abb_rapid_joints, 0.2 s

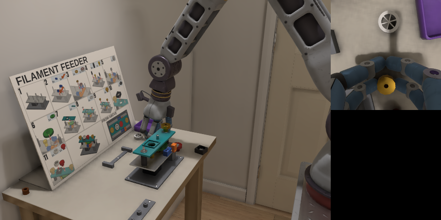R joints 5 30 115 -2 25 97, 830 -46 24, 17 -3 -98, -18 -98 -1, 0, tips 18 -7 143, 18 7 143, -18 19 146, -18 -19 146. Torso joints 383. Base. Camera 396 762 495, 41 -83 -37, -90 -44 -1
MoveAbsJ [4.6,30.4,114.9,-1.5,24.6,97.1], vmax, fine, tool0;
g_MoveTo 0.0;
Set_thumb [18.3,-7.2,143.3];
Set_index [18.4,7.4,142.5];
Set_middle [-18.4,18.5,146.4];
Set_ring [-18.4,-18.5,146.3];
Set_torso [383.1];
Set_base [0.0,0.0,0.0];

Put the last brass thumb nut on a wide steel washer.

MoveAbsJ [4.5,27.6,114.3,-1.4,28.1,97.0], vmax, fine, tool0;
g_MoveTo 14.2;
Set_thumb [18.3,-15.2,146.3];
Set_index [18.4,15.4,146.4];
Set_middle [-18.4,13.5,146.4];
Set_ring [-18.4,-13.5,146.3];
